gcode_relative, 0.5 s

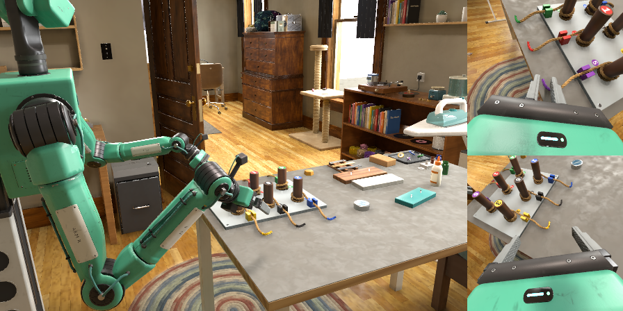R 549 -253 940, 63 43 -64, 56 -83 0, 110. L 632 255 845, 64 -39 -67, -52 -86 0, 22. Base. Camera 145 -1182 1420, 35 89 -31, 93 -37 -3

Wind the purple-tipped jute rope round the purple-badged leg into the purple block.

T1 G91 G1 X0.0 Y0.3 Z0.1
T2 G91 G1 X-53.8 Y24.8 Z70.2 A-0.5 B-0.7 C-1.8 S62.3
